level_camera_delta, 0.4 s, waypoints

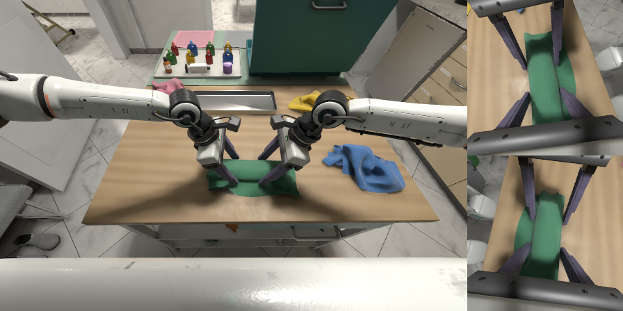R 93 472 277, -39 92 0, 5 2 100, 78. L 2 472 280, 39 92 0, -5 2 -100, 78. Base. Head 0 55. Camera 1309, 0 82 57, 100 0 0

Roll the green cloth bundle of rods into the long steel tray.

R500500504500500500480 L500500504500500500479
